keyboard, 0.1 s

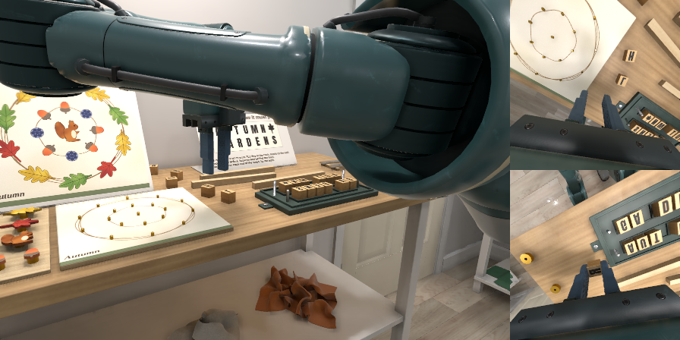R 258 160 787, 0 100 0, -94 1 -34, 23. L -69 142 586, -1 100 0, 62 1 79, 28. Base. Camera 234, 0 25 97, 100 -2 0

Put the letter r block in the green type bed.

R> a8 f1 s10 q10 x23
